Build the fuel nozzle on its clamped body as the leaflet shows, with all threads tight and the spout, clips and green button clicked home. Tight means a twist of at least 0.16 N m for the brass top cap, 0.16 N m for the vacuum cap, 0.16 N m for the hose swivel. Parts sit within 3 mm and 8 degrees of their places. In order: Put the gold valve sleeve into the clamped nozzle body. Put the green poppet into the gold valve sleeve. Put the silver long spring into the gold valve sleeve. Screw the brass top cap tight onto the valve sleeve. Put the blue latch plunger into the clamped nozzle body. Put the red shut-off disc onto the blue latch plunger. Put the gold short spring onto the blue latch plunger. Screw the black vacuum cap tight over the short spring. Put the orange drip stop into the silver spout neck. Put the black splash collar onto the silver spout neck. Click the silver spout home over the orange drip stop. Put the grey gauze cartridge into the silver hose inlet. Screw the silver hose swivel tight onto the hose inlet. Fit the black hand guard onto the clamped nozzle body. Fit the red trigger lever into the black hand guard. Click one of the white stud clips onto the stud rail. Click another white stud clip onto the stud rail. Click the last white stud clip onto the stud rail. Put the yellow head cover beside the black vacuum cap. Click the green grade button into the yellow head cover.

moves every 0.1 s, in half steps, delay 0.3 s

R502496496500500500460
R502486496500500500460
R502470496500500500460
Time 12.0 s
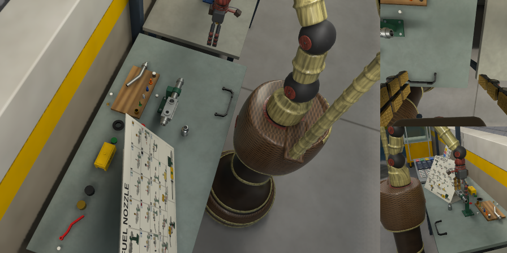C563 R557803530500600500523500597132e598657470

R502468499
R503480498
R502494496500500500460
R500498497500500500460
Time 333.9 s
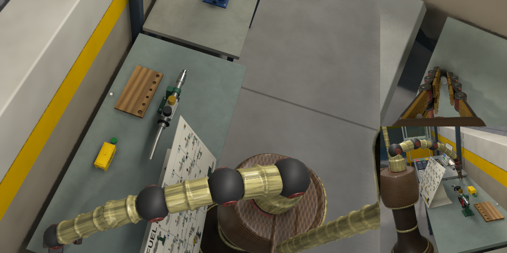C563 R394882295478597498488500599013e497756314

R546434568478530494500
R559432589471538489500
R566432601469544486500
R565432604468544485500
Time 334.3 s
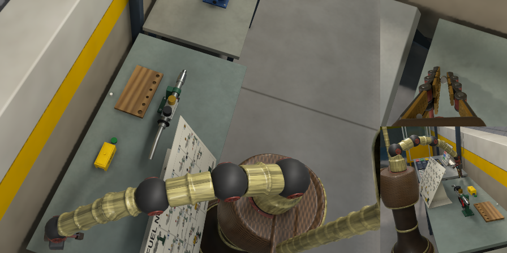C563 R399873302479597492500508600013e497740320

R567434602468544482500
R569434601467544480500
R569434601468544479500
R567434602469544476500
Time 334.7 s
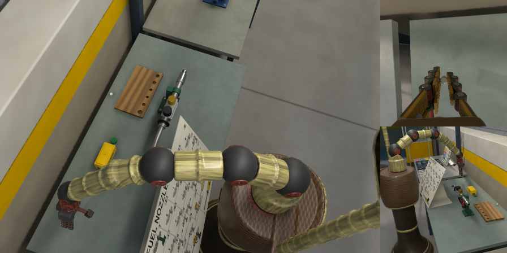C563 R411860323483596477531528591013e501721338

R568434604470542475500
R570436603470542475500
R577444599470544478500
R585456596471548482500
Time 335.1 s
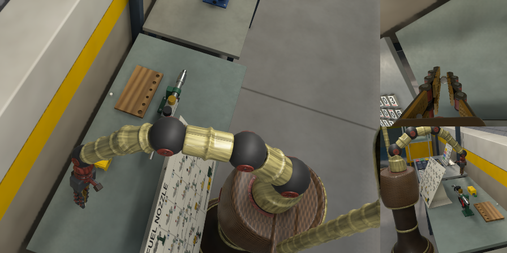C563 R424847343488592462561537570013e507710355

R592468593472550486500
R597476589470552491500
R600480587468552492500
R602482588468552492500
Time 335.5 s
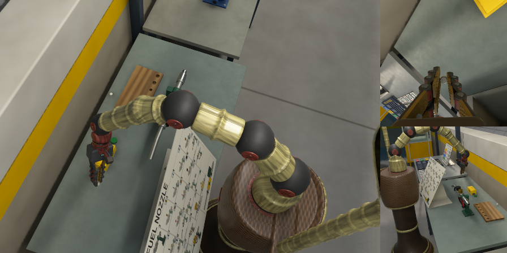C563 R439839363484584449584539538013e517701372

R600482587467550490500
R602484585464548490500
R601484584461546489500
R602482585463546491500
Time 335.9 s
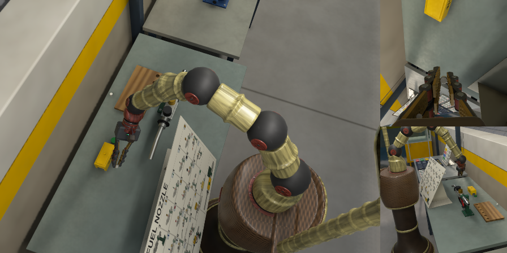C563 R459835381468573440593538496013e531697388

R599482585468550495500
R599482585475554497500
R601482584477558500500
R601482584478560502500
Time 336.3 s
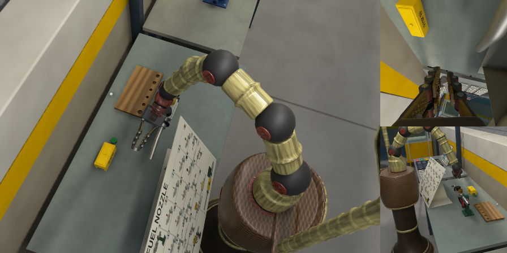C563 R479832399450560437586526457013e546698404

R599482585478560504500
R598482586478558507500
R599482588476556511500
R598486586473556514500
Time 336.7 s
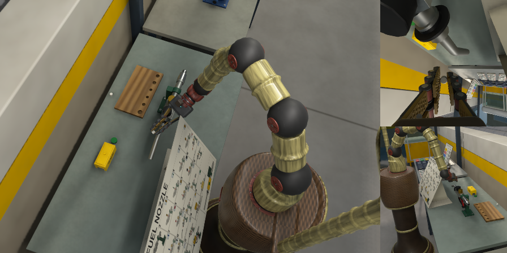C563 R498829417427550454560517422013e567696414

R591498578469556516500
R580518564467554516500
R559554543464556515500
R536590523463556514500
